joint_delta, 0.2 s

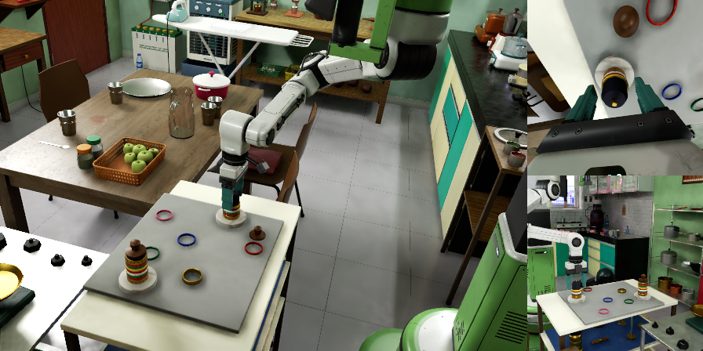R joints 55 69 -124 126 53 -78 81, 686 26 87, 0 0 -100, 1 100 0, 68. Torso joints 519. Base. Camera 335 1036 817, 22 -83 -52, -95 -30 8

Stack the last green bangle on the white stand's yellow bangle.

R497522537533535472511500 B500500500
